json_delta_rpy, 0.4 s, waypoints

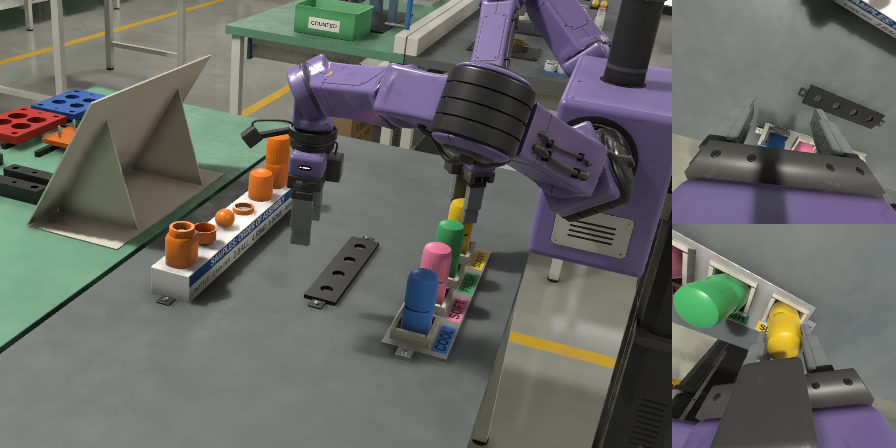R 269 -68 100, 1 1 -100, 62 -78 0, 46. L 446 279 171, 0 0 -100, 21 -98 0, 80. Base. Camera 69 1294 682, 28 -86 -42, -93 -35 9

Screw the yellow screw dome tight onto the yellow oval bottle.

{"right": {"position": {"x": -1.2, "y": 0.0, "z": -4.1}, "rotation": {"roll": -0.5, "pitch": 0.5, "yaw": -64.3}, "grip": 0.40}, "left": {"position": {"x": 0.4, "y": 0.2, "z": -0.1}, "rotation": {"roll": -0.1, "pitch": -0.1, "yaw": 0.0}}}
